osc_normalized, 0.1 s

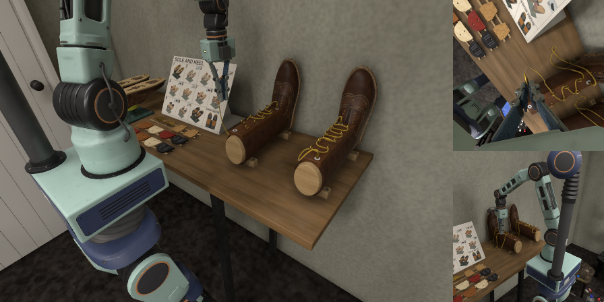R 458 33 223, -1 -1 -100, 96 -30 -1, 6. Base. Camera -147 -558 534, 60 59 -54, 66 -75 -8

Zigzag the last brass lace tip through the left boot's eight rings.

[0.010, -0.101, -0.056, 0.013, -0.003, 0.126, 1.00, 0.000, 0.000, 0.000]
